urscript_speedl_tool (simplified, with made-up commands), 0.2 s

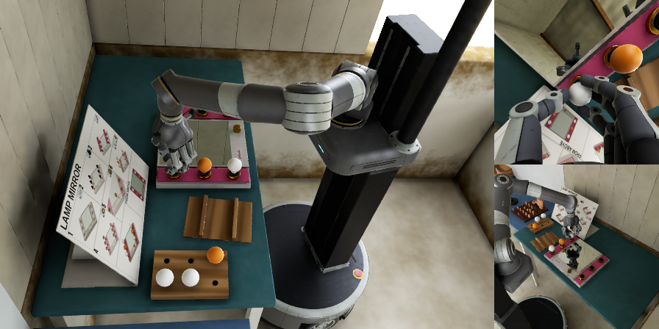R -124 992 910, -1 100 1, 77 1 -64, 37, tips 0 -24 173, 30 14 174, 0 36 179, -30 14 175. Base. Camera 1923, 8 73 68, 99 -11 0

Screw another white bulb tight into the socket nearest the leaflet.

speedl(in_tool([0.007, 0.000, 0.002, 0.00, 0.01, 0.50]), a=5)
rq_move(218)
set_thumb([0.000, -0.013, 0.012])
set_index([0.000, 0.000, 0.000])
set_middle([0.000, 0.014, 0.006])
set_ring([0.000, 0.005, 0.003])
set_base([0.000, 0.000, 0.00])
